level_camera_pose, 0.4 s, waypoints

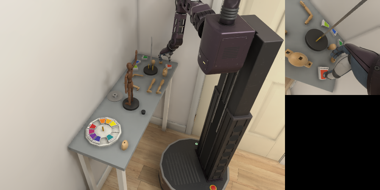R 166 964 1370, 18 98 7, -85 12 52, 54, tips 12 6 105, 20 72 106, 5 72 106, -8 34 56, -18 33 50. Base. Camera 1042, 0 69 72, 100 0 0
R541741593518598507415512552054t500500500i500500500m500500500r500500500l500500500 B500500500

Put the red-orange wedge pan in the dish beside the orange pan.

R549747597501598517400501503054r500500499
